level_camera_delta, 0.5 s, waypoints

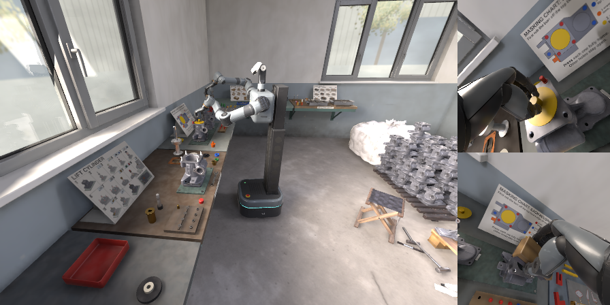R -208 342 2037, 0 100 1, -95 0 30, 42, tips 16 14 124, 26 73 124, 6 73 124, -15 73 120. L -288 515 1767, -7 100 -1, 99 7 -12, 14, tips 17 -30 123, 25 -61 124, 6 -60 124, -14 -42 57. Base. Camera 722, 0 44 90, 100 1 0

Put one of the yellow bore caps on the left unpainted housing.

R498501500500500500485t504535492i498483496m500490497r501496499 L500516500500500499486t503475491i499510496m500513495r500500500 B500500500
